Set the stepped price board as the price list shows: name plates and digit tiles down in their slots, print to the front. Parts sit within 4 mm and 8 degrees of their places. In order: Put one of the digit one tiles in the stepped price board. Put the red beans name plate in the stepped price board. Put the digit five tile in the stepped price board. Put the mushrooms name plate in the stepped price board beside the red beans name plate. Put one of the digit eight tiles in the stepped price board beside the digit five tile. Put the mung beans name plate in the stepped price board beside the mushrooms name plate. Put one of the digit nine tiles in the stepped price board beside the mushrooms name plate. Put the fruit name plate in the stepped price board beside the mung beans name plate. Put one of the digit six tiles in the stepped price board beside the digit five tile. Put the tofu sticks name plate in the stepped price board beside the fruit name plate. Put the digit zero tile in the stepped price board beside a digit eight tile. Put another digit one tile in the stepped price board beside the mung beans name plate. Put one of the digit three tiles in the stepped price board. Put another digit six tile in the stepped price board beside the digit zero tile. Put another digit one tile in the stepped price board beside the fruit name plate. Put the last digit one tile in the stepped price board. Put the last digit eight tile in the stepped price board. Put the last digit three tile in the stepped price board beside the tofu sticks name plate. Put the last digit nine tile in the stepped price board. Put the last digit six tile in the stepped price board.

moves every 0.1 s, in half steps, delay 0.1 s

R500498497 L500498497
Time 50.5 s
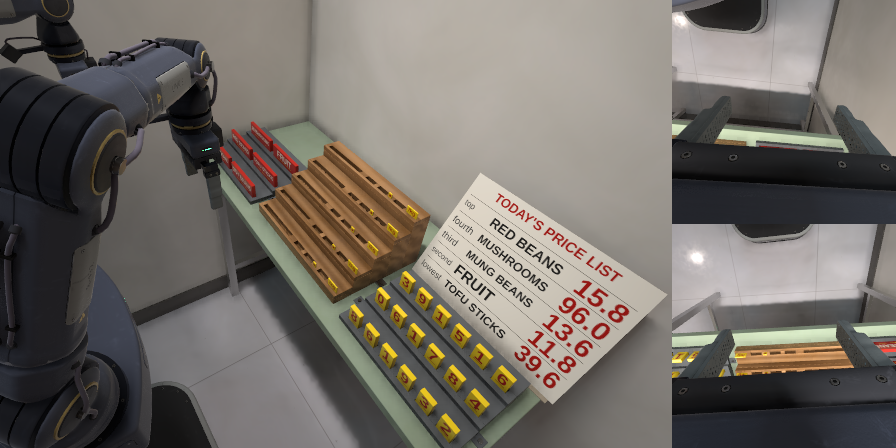C542 R447616395500600500441500581110e446546317 L374611443500600500440500580110e326546382

B504501500
B514505499
B527509497
B540513495
B550517494
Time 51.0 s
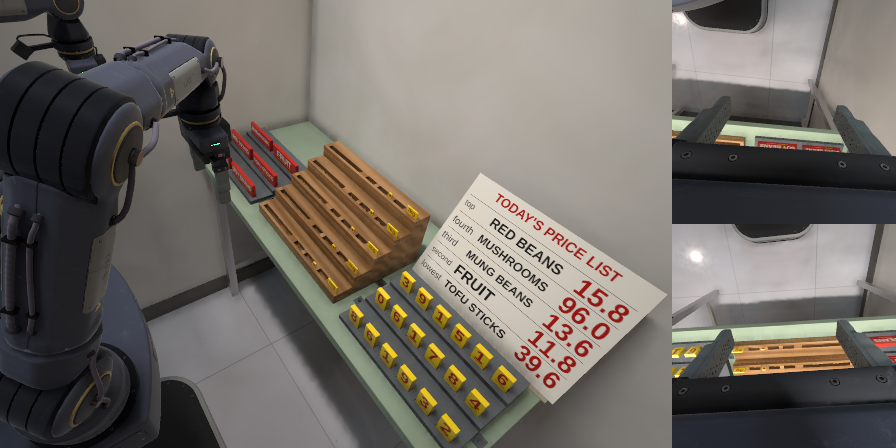C542 R453616402500600500441500581110e452546325 L380611451500600500441500581110e332546391

B557519494
B560520494
B558519494
R500500497 B554518494
B548516494
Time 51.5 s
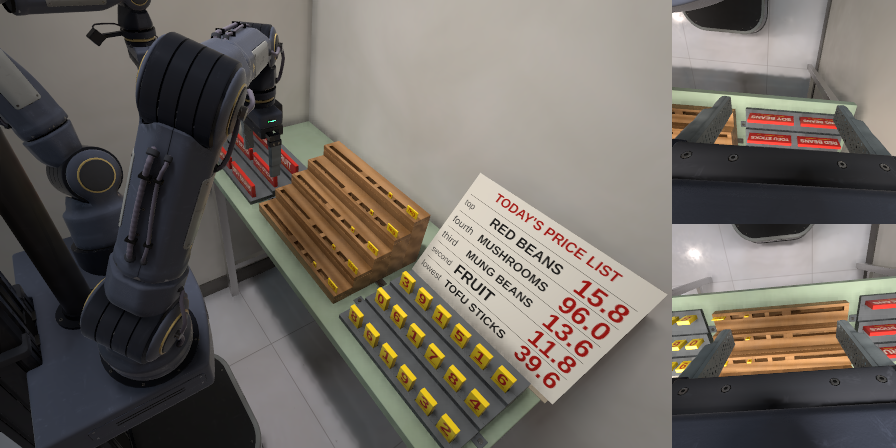C542 R473616427500600500443500582110e470546349 L402611477500600500443500582110e352546417

B537513496
B524508497
hold
hold
hold
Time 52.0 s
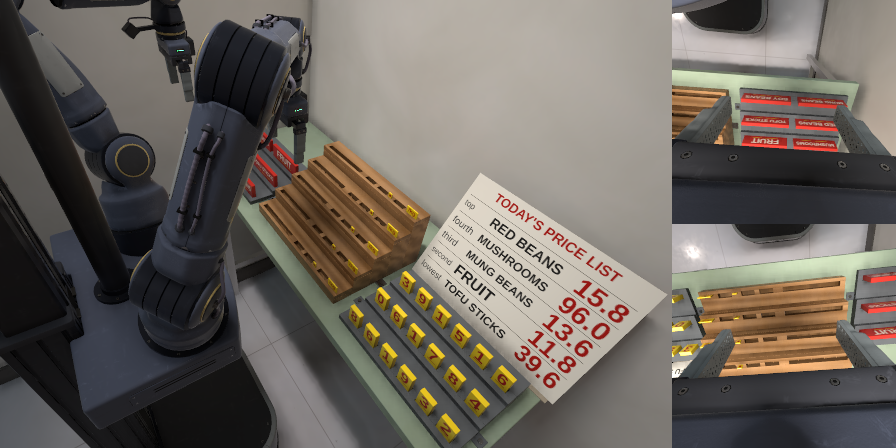C542 R481616435500600500444500583110e477546357 L409611486500600500444500583110e359546426

hold
hold
hold
hold
hold
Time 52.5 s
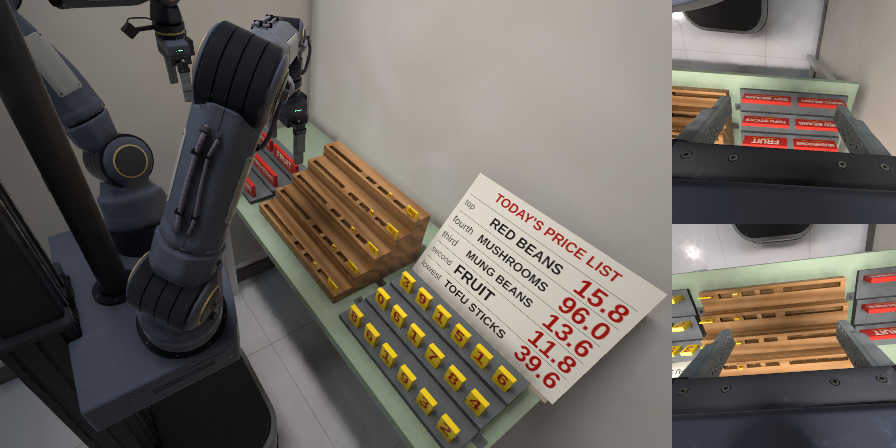C542 R481617435500600500444500583110e477546358 L410611487500600500444500583110e359546427

R510508475500486500460 L503506502500514500460
R524516451500470500460 L508516510500528500460
R536524430500464500460 L513524516500536500460
R541526419500464500500 L516528519500536500500
R545530410500464500460 L517532521500536500460
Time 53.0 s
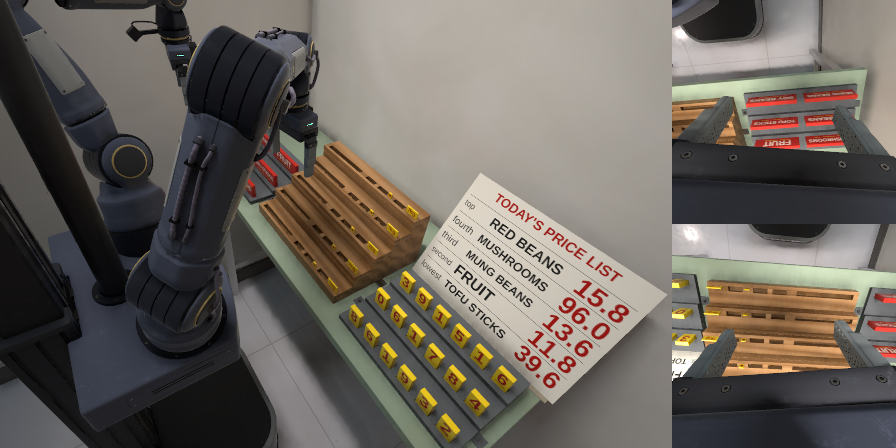C542 R487621422500600500426500567090e478545347 L412616490500600499464501593093e362545432

R549532405500464500460 L517534524503534499460
R549536400500464500460 L519538528503536499460
R547534404500466500460 L519538528501536498463
R550534403500464500467 L521540529500534500500
R551534402498464499500 L523542530500534500500
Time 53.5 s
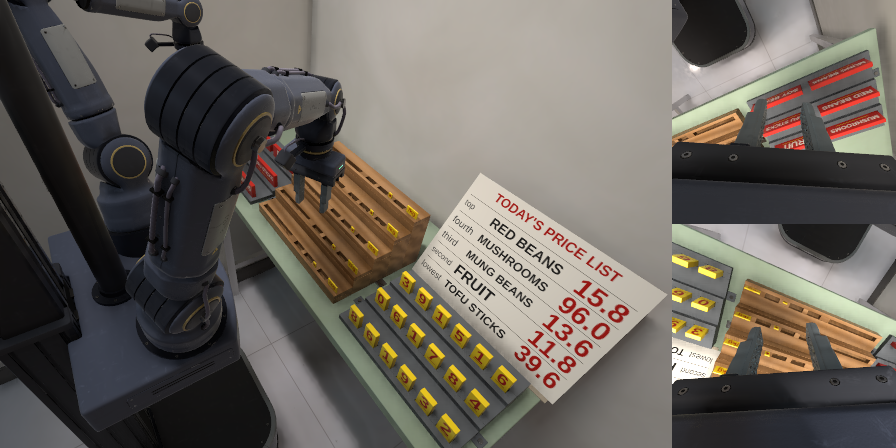C542 R501631397500600501408499540032e474544329 L417626498500600499496500600027e369544442

R550534403498464499500 L522542532501534498500
R550534403500464500500 L522542532501536498500
R550534403500464500500 L522542532503536499500
R550534400498464499500 L523544533502536501500
R548534402499464497500 L522542532500534500500
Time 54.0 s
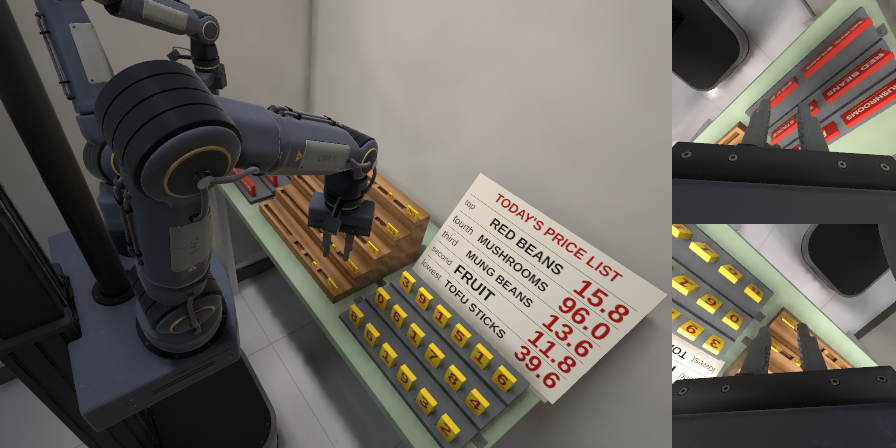C542 R514640372499600500400499509027e468544321 L424638507500600500528500596027e379545453

R550534403501464498500 L522542532501534498500
R550534403500464500500 L521540529501536498500
R550534403498464499500 L519540528500536500500
R550534403498462499500 L519538528500534500500
R549534405498464499500 L518536527503534499500
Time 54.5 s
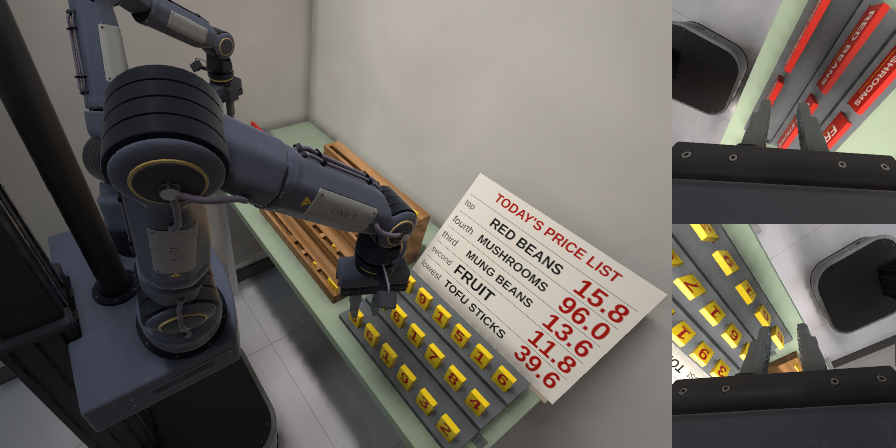C542 R528650347499600500403500476027e470545320 L429649515500600499557501582027e388549464

R547532408499464497500 L516532526503536499500
R542530415501464498500 L514530522501536498500
R537524426500462500500 L514526519500534500500
R530520443498466499500 L510520514500532500500
R517510468498478499500 L504510508501522498500
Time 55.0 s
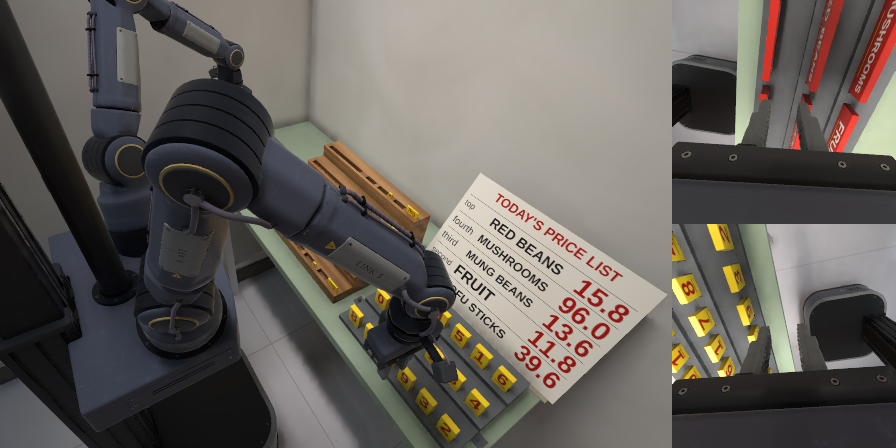C542 R538657326500600500416500446027e479548321 L434657521500600500580500560027e393553471

R504502488 L499502502
L498498499
hold
hold
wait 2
R497498501 L497498498
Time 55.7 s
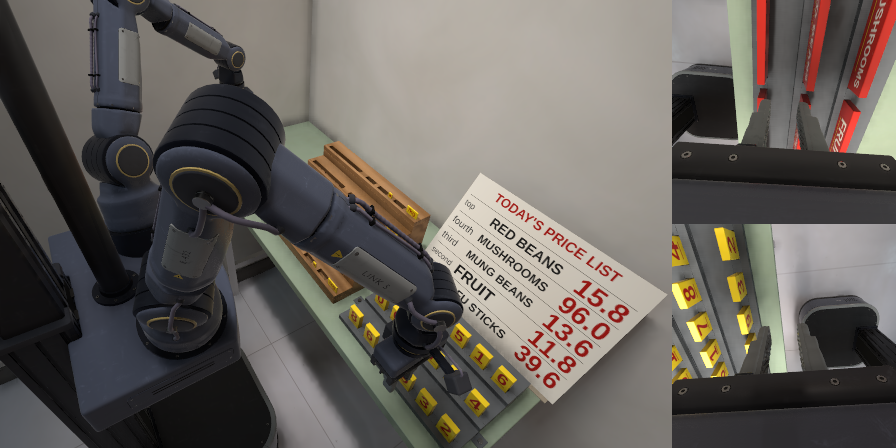C542 R539658325500600500418500443027e480548321 L434657521500600500582500557027e393553472

hold
L498498499
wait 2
R520504509 L496506509
R546510522 L492512522
R568516532 L492520533
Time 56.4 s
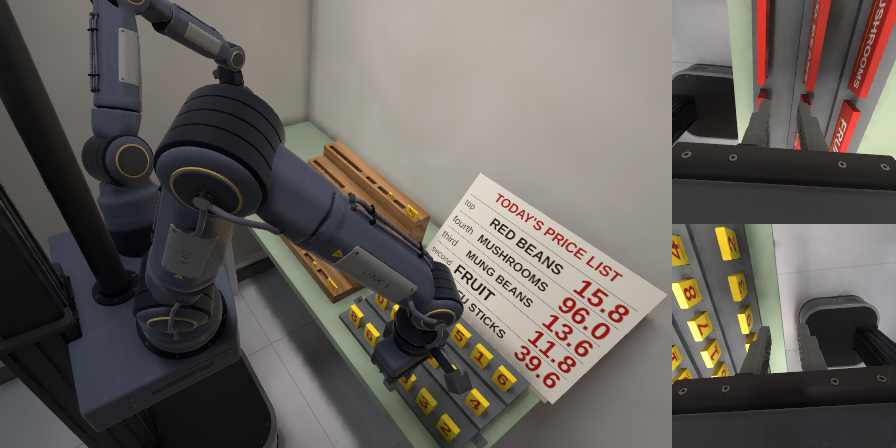C542 R542658326500600500418500443027e484550322 L433658522500600500582499557027e394554473

R578518539 L490524539
R589520544501498498500 L488528545
R593522545 L486528549
R595522546 L489528548500498500500
R593522545 L490528546
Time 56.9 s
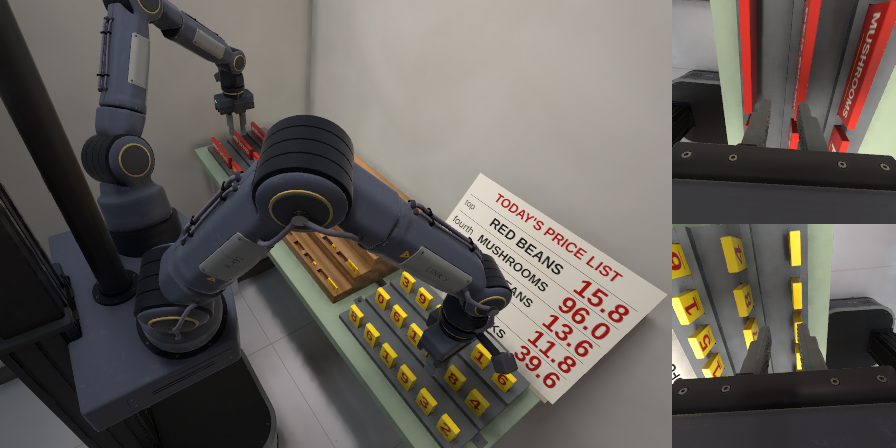C542 R564664337500600500418500443027e503561329 L431665534500600500582500557027e397561482

R590522543 L488526545
R582520540 L489524541
R573516536 L489522536
R557512527 L493516527
R531506514 L494508515
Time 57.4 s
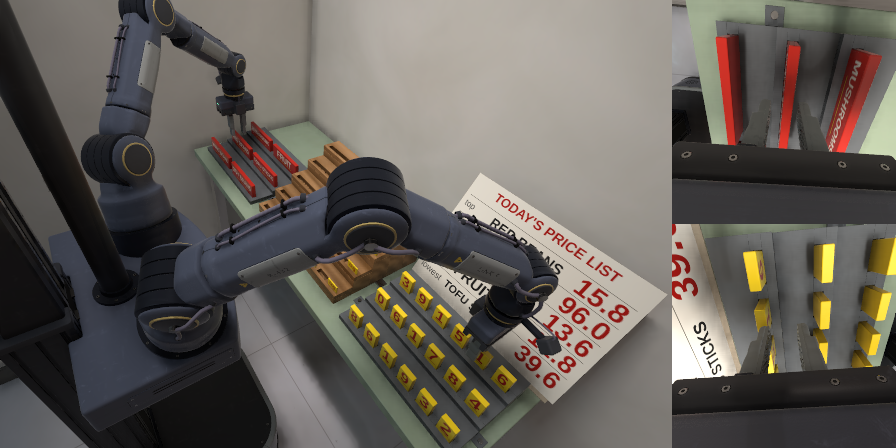C542 R586669348500600500418500443027e518576337 L429672545500600500582500558027e399568489

hold
hold
hold
hold
hold
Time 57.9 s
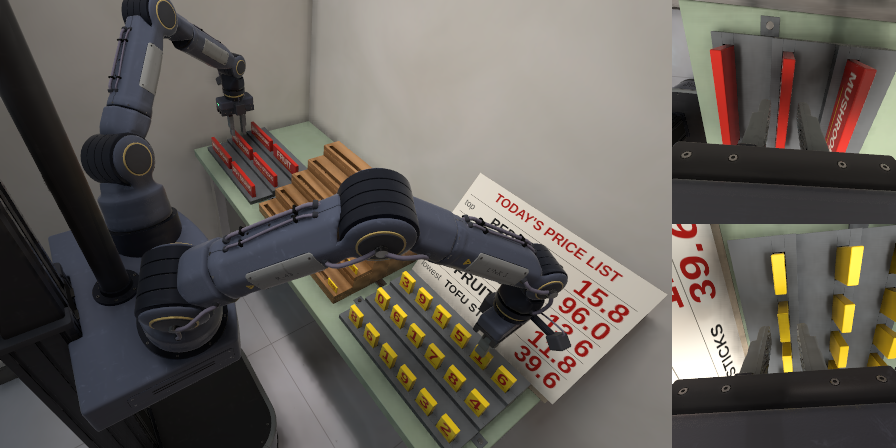C542 R589670349500600500418500443027e519577337 L428673546500600500582500558027e399569489

R499528497
R499554497
R499552497
R499530497
R497512498 L498498499
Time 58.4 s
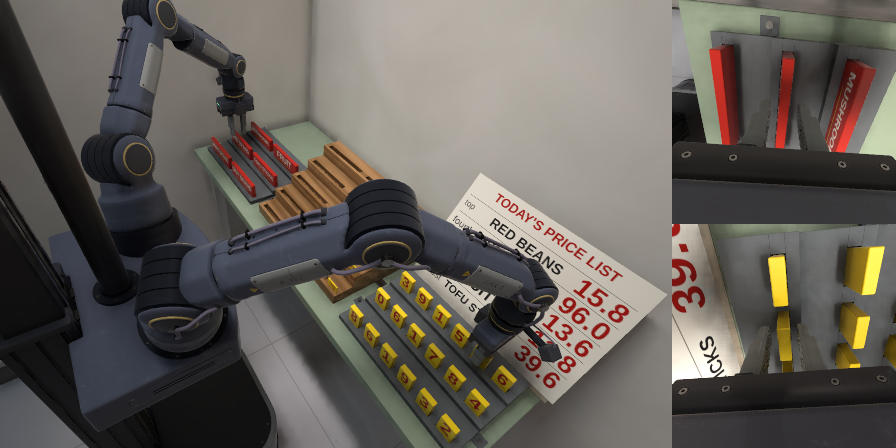C542 R589679349500600500418500443027e522582338 L428673546500600500582500558027e399569489

hold
hold
R500498500500500500473
hold
hold
hold
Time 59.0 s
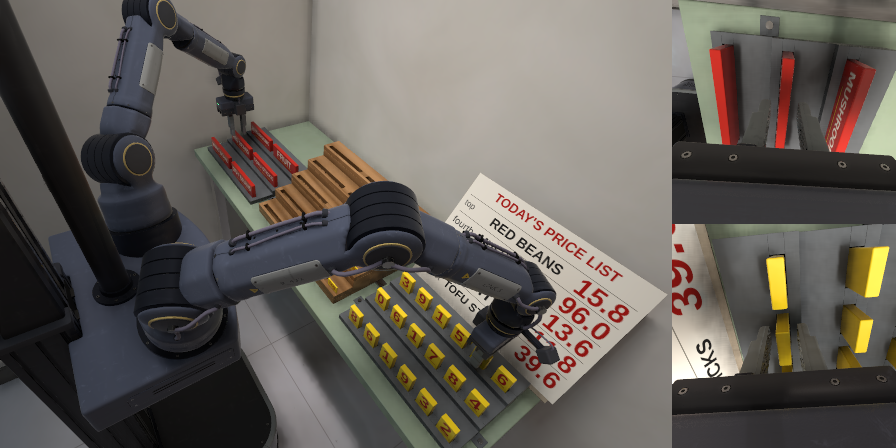C542 R589680349500600500418500443027e522582338 L428673546500600500582500558027e399569489

hold
hold
hold
hold
R498494499
R498470499
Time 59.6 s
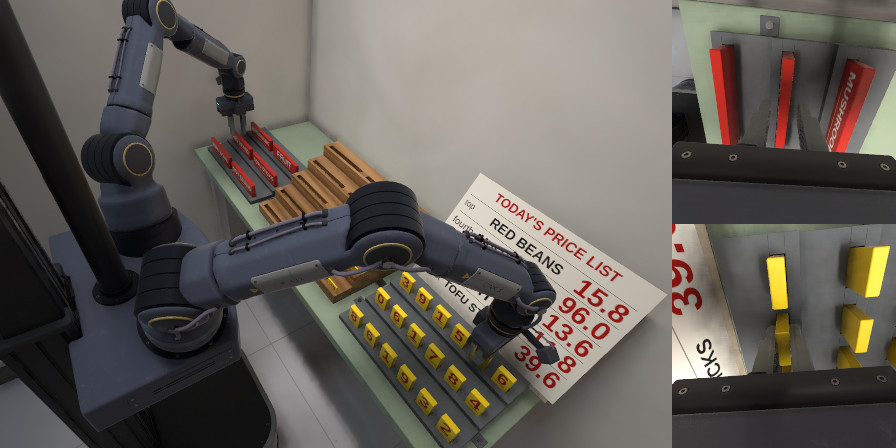C542 R589680349500600500418500443011e522582338 L428673546500600500582500558027e399569489

R497440501
R496420509
R492414522
R483418542
R471428560
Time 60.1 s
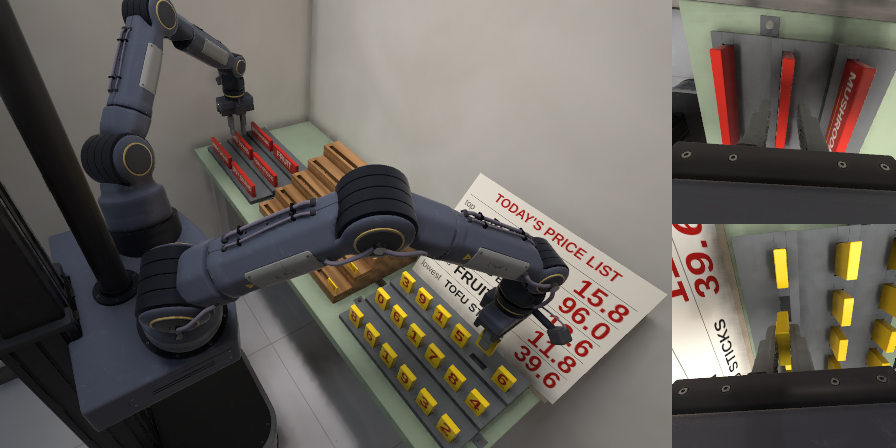C542 R588663352501600500418501443011e516573339 L428673546500600500582500558027e399569489

R460438579
R456448589
R452458591e472470541
R448464596e473474542
R449468598
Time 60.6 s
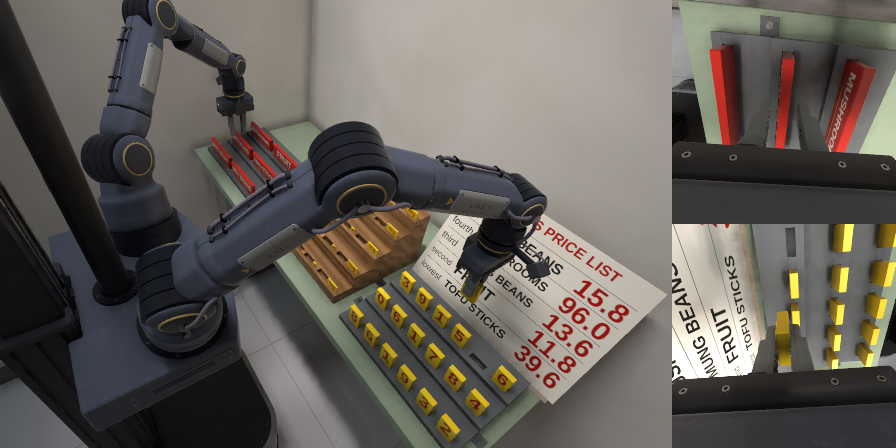C542 R578648374500600500418500443011e508564347 L428673546500600500582500558027e399569489

R450474597
R446476599
R446478596
R446478599
R449482598
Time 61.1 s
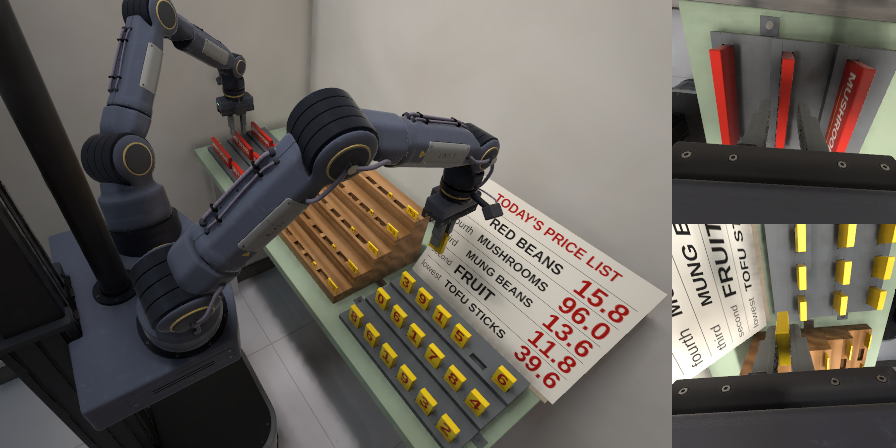C542 R564642401500600500418500443011e502561358 L428673546500600500582500558027e399569489

R449484598
R447484597
R448486600
R449490598
R448496600
